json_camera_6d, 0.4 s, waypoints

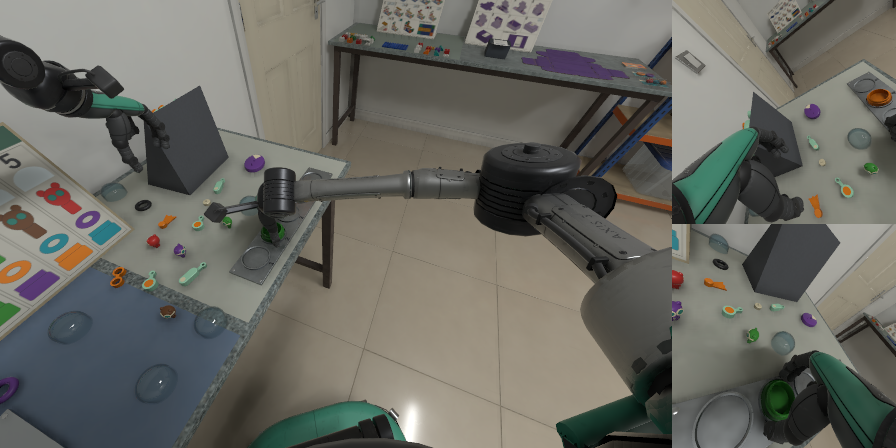R -152 12 604, -4 67 74, -39 -70 60, 65, tips 15 7 125, 24 86 126, 6 87 125, -10 42 60, -22 41 55. L -369 -140 505, -4 65 76, -10 75 -65, 64, tips 15 -7 124, 24 -86 126, 6 -86 125, -10 -40 66, -21 -39 60. Base. Head -14 42. Camera 492, 3 -65 -76
{"right": {"position": [-0.152, 0.012, 0.604], "rotation": [-0.918, 0.267, -0.294, -0.395, -0.696, 0.600], "gripper": 0.065, "thumb": [0.015, 0.007, 0.125], "index": [0.024, 0.086, 0.126], "middle": [0.006, 0.087, 0.125], "ring": [-0.010, 0.042, 0.060], "little": [-0.022, 0.041, 0.055]}, "left": {"position": [-0.369, -0.140, 0.505], "rotation": [0.994, 0.104, -0.038, -0.104, 0.753, -0.650], "gripper": 0.064, "thumb": [0.015, -0.007, 0.124], "index": [0.024, -0.086, 0.126], "middle": [0.006, -0.086, 0.125], "ring": [-0.010, -0.040, 0.066], "little": [-0.021, -0.039, 0.060]}, "base": [0.000, 0.000, 0.000], "head": [-0.245, 0.734]}

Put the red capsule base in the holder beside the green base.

{"right": {"position": [-0.152, -0.003, 0.588], "rotation": [-0.918, 0.267, -0.295, -0.395, -0.696, 0.600], "gripper": 0.064, "thumb": [0.015, 0.007, 0.125], "index": [0.024, 0.087, 0.126], "middle": [0.006, 0.086, 0.125], "ring": [-0.010, 0.039, 0.064], "little": [-0.021, 0.039, 0.059]}, "left": {"position": [-0.369, -0.140, 0.504], "rotation": [0.994, 0.104, -0.038, -0.104, 0.753, -0.650], "gripper": 0.065, "thumb": [0.015, -0.007, 0.124], "index": [0.024, -0.086, 0.126], "middle": [0.006, -0.087, 0.125], "ring": [-0.010, -0.040, 0.066], "little": [-0.022, -0.040, 0.059]}, "base": [0.000, 0.000, 0.000], "head": [-0.244, 0.734]}
